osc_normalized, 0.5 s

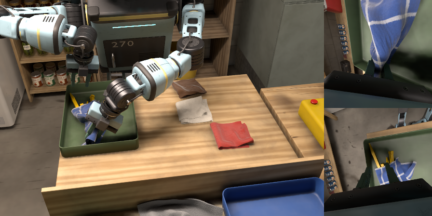R 341 -225 112, -19 -25 -95, -14 97 -22, 40. L 569 -186 41, -2 -55 -83, 17 82 -55, 17. Base. Camera 1440 -54 832, -78 10 -62, 14 99 -1

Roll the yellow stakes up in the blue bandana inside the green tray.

[0.000, 0.000, 0.000, 0.000, 0.000, 0.000, 0.27, -0.002, 0.000, -0.017, 0.000, 0.000, 0.000, 0.23, 0.000, 0.000, 0.000]
